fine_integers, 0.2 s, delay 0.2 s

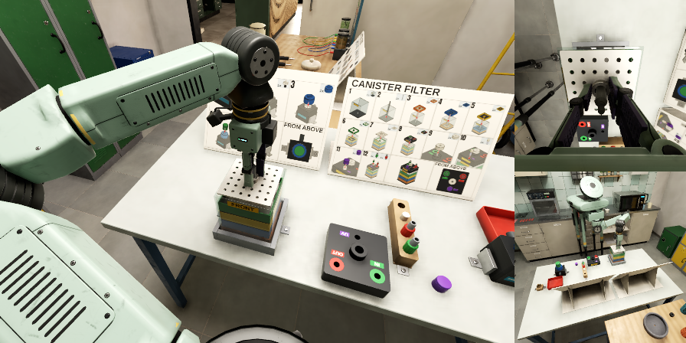R 622 12 186, 0 0 -100, 95 -32 0, 27. Base. Head 0 44. Camera 239 0 557, 73 0 -69, 0 -100 0
62242,1199,18643,25477,18359,55,2738,0,0,0,2,7594

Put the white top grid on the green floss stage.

62242,1198,18057,25476,18360,52,108,1,8,3,0,7594
